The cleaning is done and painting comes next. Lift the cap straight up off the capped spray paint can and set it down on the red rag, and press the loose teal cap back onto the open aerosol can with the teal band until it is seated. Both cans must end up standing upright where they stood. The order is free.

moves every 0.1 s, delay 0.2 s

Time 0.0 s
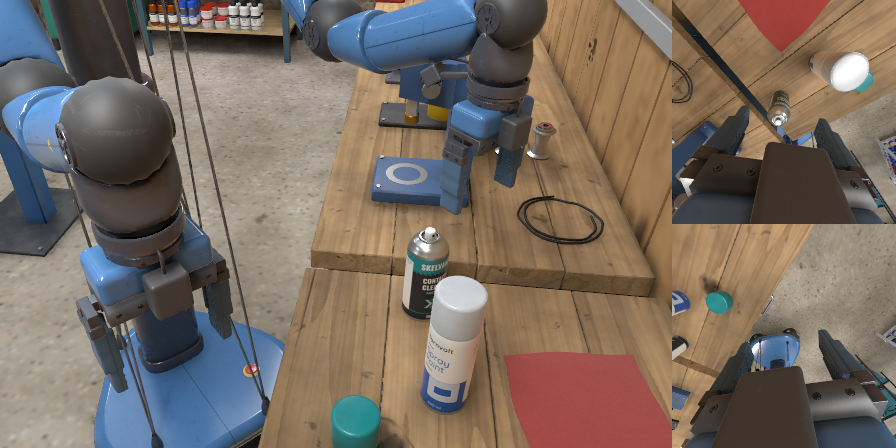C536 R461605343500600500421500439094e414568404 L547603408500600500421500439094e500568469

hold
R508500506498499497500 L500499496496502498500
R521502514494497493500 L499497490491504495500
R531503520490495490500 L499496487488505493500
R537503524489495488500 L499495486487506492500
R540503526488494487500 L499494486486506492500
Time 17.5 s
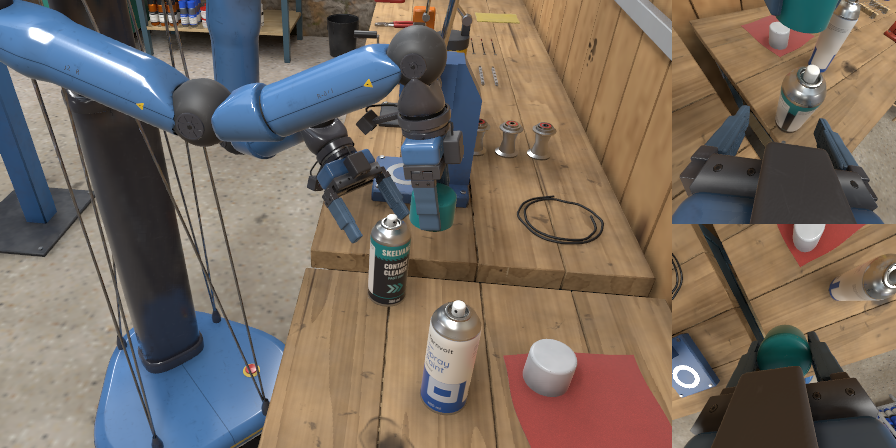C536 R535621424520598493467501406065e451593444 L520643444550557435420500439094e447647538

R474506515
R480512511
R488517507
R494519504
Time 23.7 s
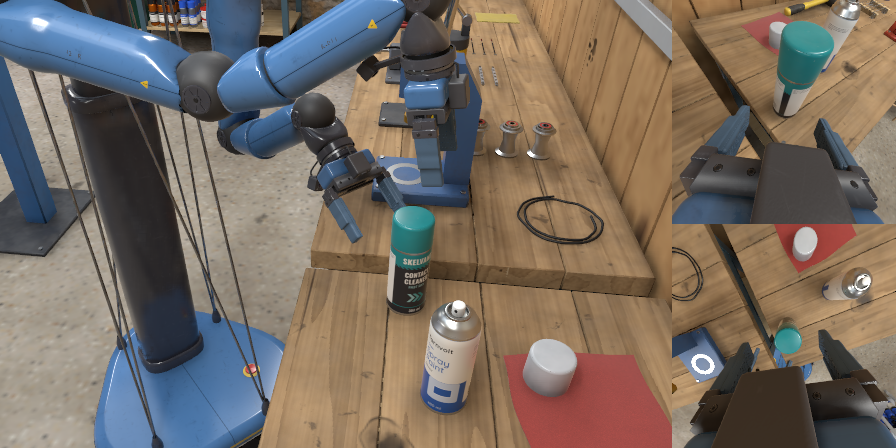C536 R537602424520598493467500406094e455580444 L519643444550557435420500439094e447647538

done
